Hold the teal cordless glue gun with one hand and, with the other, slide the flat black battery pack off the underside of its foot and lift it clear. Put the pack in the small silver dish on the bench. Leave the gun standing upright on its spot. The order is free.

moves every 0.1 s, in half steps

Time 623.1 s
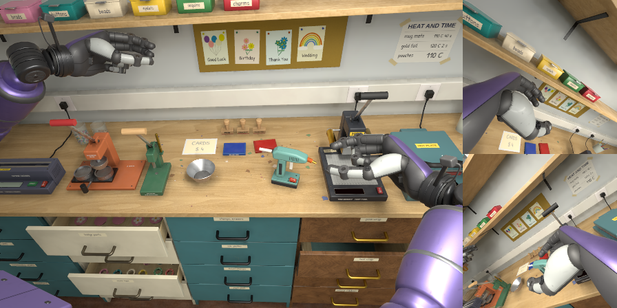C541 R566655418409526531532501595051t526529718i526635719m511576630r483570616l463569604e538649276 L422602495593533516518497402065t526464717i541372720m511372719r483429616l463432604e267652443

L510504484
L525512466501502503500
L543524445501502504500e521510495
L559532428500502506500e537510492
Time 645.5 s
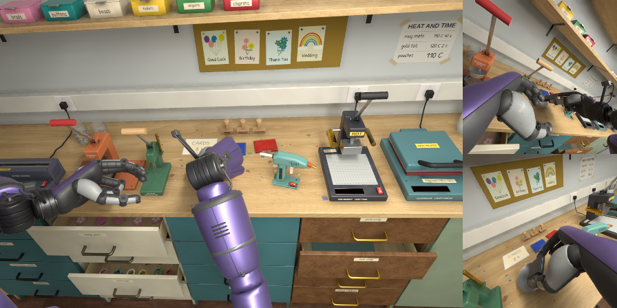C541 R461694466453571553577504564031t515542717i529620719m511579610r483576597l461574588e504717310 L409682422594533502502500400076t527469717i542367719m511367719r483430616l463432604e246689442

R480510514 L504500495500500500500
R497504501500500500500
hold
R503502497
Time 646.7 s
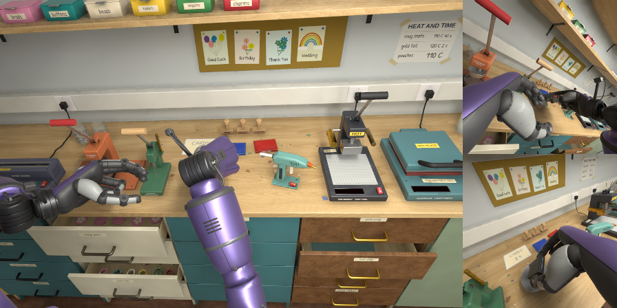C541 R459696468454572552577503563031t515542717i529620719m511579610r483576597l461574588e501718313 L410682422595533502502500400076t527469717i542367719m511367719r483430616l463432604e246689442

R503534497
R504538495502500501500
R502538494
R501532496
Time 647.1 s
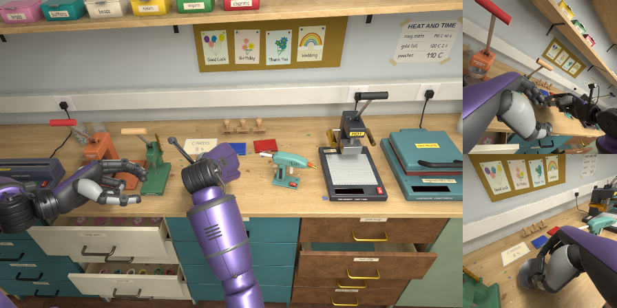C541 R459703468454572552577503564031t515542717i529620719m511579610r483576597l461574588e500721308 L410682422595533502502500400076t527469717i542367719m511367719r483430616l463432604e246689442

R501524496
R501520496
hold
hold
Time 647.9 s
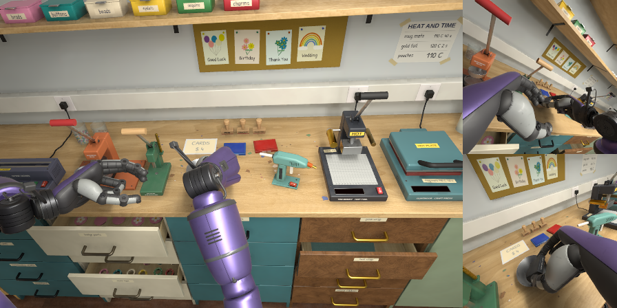C541 R459707468453571552577504564032t518542717i529620719m511579610r483576597l461574588e499723306 L410682422595533502502500400076t527469717i542367719m511367719r483430616l463432604e246689442

hold
hold
R501500496500500500500t505540489
hold
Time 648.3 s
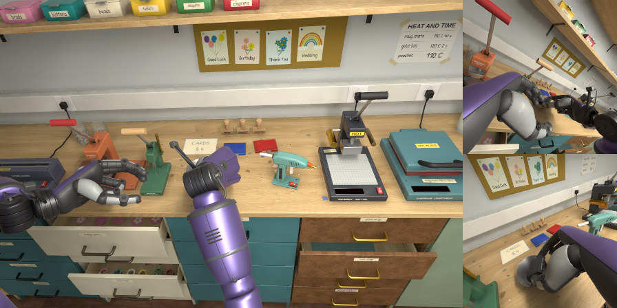C541 R459707467453571552577504564031t518542717i529620719m511579610r483576597l461574588e499722307 L410682422595533502502500400076t527469717i542367719m511367719r483430616l463432604e246689442

hold
hold
Rt505538490i503465489l500500501
R501502498t502518497i501483496r501500500l499500500
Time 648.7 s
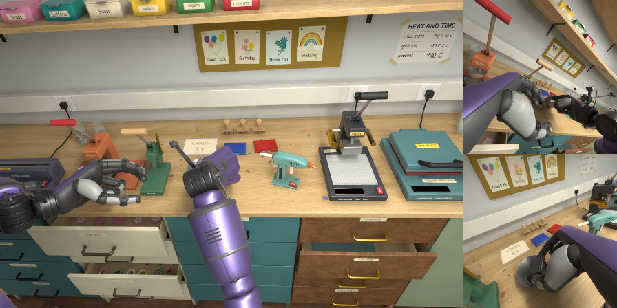C541 R459707467453571552577504564031t517542717i528620719m511579610r483576597l461574589e499722307 L410682422595533502502500400076t527469717i542367719m511367719r483430616l463432604e246689442

Rt500499500i501500500
Rt500498500i501501500
Rt500497500i501503500
Rt499496500i500503500
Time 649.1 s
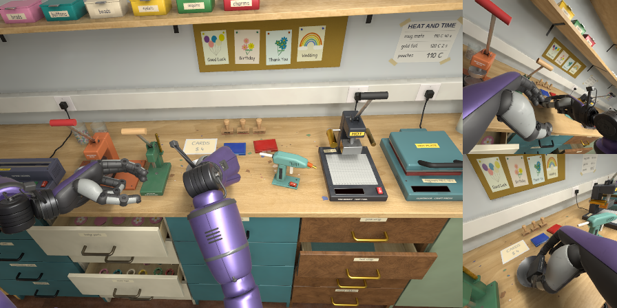C541 R459707468453571552577505564035t517540717i529623719m511579610r484576598l460574589e499722307 L410682422595533502502500400076t527469717i542367719m511367719r483430616l463432604e246689442

Rt502493500i499506500m500499506r500497504l500499502
Rt506493500i498505500m500499510r499498507l502496506
Rt509495501i498503500m500499510r499497512l503496511
Rt507499501m500500511r499498510l502498506
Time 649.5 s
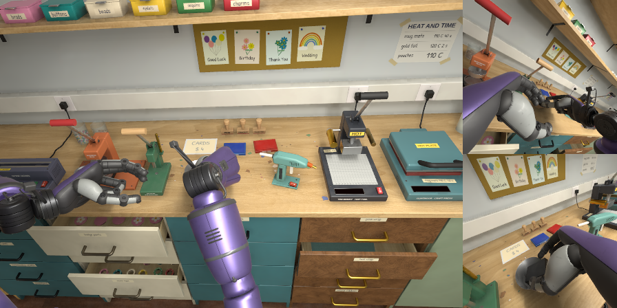C541 R459707468453571552577504564044t523533717i527629719m511577619r483573605l462570595e499722307 L410682422595533502502500400076t527469717i542367719m511367719r483430616l463432604e246689442

Rt503502500m500499509r499500506l501500503
R503494497501500498500m500499508r500500504l500500503
R503484497t500502500m500500504r500500504
R504468495m500500502
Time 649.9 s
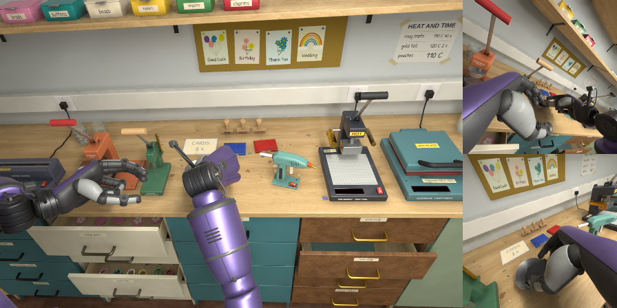C541 R459706468453571552577503564042t526534717i527629719m511576629r483572613l462569600e500722307 L410682422595533502502500400076t527469717i542367719m511367719r483430616l463432604e246689442

R505450491m500500501r500499502l501500503
R507438481t500492500i499509500r500499502
R507434467
R506434447l501499502e518472521
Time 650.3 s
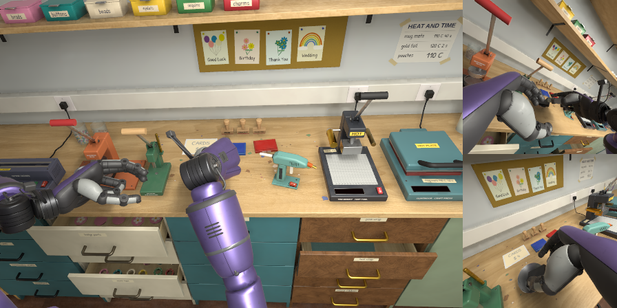C541 R460695465454571553577503563047t526531718i526633719m511576629r483571615l463569603e502718311 L410682422595533502502500400076t527469717i542367719m511367719r483430616l463432604e246689442

R506438428i500502500e523474508
R506450428e520480503
R504464440
R502480463
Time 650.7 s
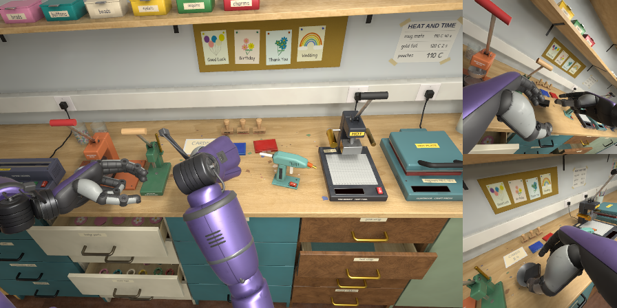C541 R461682450454571554578502563054t526526717i526637719m511576630r483571616l463568604e507715307 L410682422595533502502500400076t527469717i542367719m511367719r483430616l463432604e246689442

R503492484 L503502497
R502500494
hold
hold
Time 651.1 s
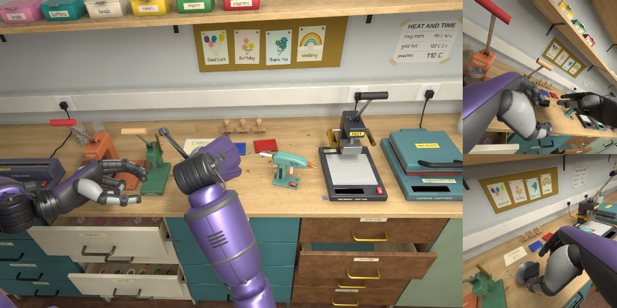C541 R461681449454571553577503564054t526526717i526637719m511576630r483571616l463568604e508714307 L410682422595533502502500400076t527469717i542367719m511367719r483430616l463432604e246690442

hold
hold
hold
hold
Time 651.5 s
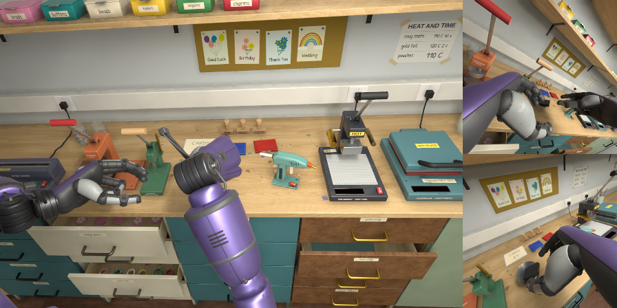C541 R461681448454571552577503564054t526526717i526637719m511576630r483571616l463568604e508714307 L410682422595533502502500400076t527469717i542367719m511367719r483430616l463432604e246690442

hold
hold
hold
hold
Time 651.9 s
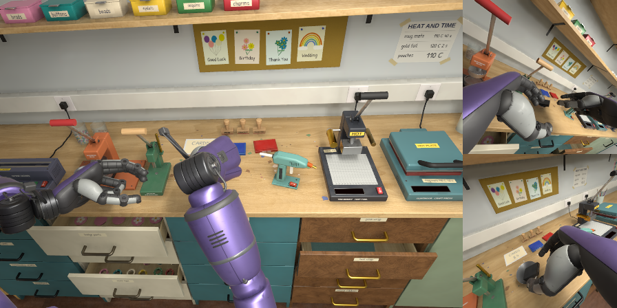C541 R461681448453571552577503564054t526526717i526637719m511576630r483571616l463568604e508714307 L410682422595533502502500400076t527469717i542367719m511367719r483430616l463432604e246690442

hold
hold
hold
hold
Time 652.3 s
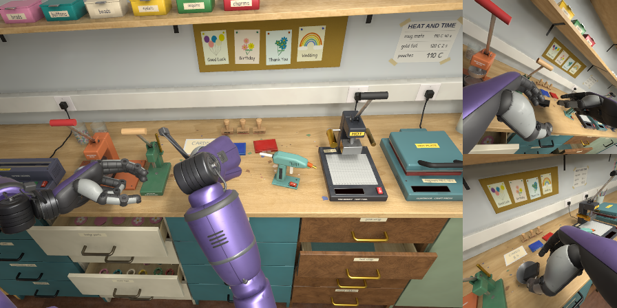C541 R461681448453571552577503564054t526526717i526637719m511576630r483571616l463568604e508714307 L410682422595533502502500400076t527469717i542367719m511367719r483430616l463432604e246689442

done
